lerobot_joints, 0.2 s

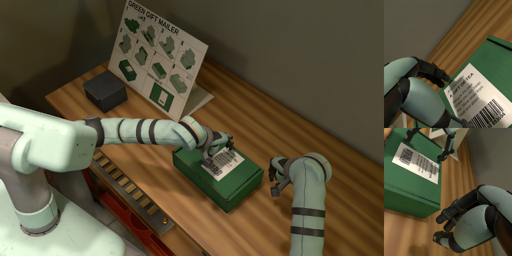R joints 41 49 -10 98 103 -100 11, 530 -261 968, 0 0 -100, 64 77 0, 10, tips 11 27 104, 19 50 107, 4 48 106. L joints 67 14 -51 88 56 -102 86, 539 -74 936, 6 -1 -100, -96 26 -6, 71, tips 13 3 105, 18 -80 105, 3 -80 106. Torso joints 251. Base. Camera -62 -415 1865, 52 38 -76, 58 -81 -1
{"right_j1.pos": 40.9, "right_j2.pos": 49.4, "right_j3.pos": -10.4, "right_j4.pos": 98.3, "right_j5.pos": 103.2, "right_j6.pos": -100.3, "right_j7.pos": 11.4, "right_grip.pos": 12, "right_thumb_x.pos": 11.3, "right_thumb_y.pos": 26.8, "right_thumb_z.pos": 103.9, "right_index_x.pos": 19.4, "right_index_y.pos": 49.7, "right_index_z.pos": 107.1, "right_middle_x.pos": 3.5, "right_middle_y.pos": 48.4, "right_middle_z.pos": 105.8, "left_j1.pos": 67.1, "left_j2.pos": 13.5, "left_j3.pos": -50.6, "left_j4.pos": 88.1, "left_j5.pos": 55.8, "left_j6.pos": -102.2, "left_j7.pos": 86.4, "left_grip.pos": 88, "left_thumb_x.pos": 13.3, "left_thumb_y.pos": 3.0, "left_thumb_z.pos": 104.7, "left_index_x.pos": 17.5, "left_index_y.pos": -80.5, "left_index_z.pos": 105.5, "left_middle_x.pos": 3.4, "left_middle_y.pos": -79.9, "left_middle_z.pos": 105.5, "t1.pos": 250.7, "forward.pos": 0.0, "left.pos": 0.0, "turn_left.pos": 0.0}

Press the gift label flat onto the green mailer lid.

{"right_j1.pos": 41.6, "right_j2.pos": 50.0, "right_j3.pos": -10.6, "right_j4.pos": 98.5, "right_j5.pos": 104.1, "right_j6.pos": -100.9, "right_j7.pos": 12.2, "right_grip.pos": 47, "right_thumb_x.pos": 11.4, "right_thumb_y.pos": 12.0, "right_thumb_z.pos": 104.1, "right_index_x.pos": 18.9, "right_index_y.pos": 65.0, "right_index_z.pos": 106.5, "right_middle_x.pos": 3.5, "right_middle_y.pos": 63.1, "right_middle_z.pos": 105.8, "left_j1.pos": 64.5, "left_j2.pos": 24.2, "left_j3.pos": -47.3, "left_j4.pos": 98.0, "left_j5.pos": 64.5, "left_j6.pos": -100.4, "left_j7.pos": 76.6, "left_grip.pos": 87, "left_thumb_x.pos": 12.3, "left_thumb_y.pos": 2.5, "left_thumb_z.pos": 104.7, "left_index_x.pos": 17.5, "left_index_y.pos": -80.3, "left_index_z.pos": 105.4, "left_middle_x.pos": 3.4, "left_middle_y.pos": -80.1, "left_middle_z.pos": 105.5, "t1.pos": 250.7, "forward.pos": 0.0, "left.pos": 0.1, "turn_left.pos": 0.0}
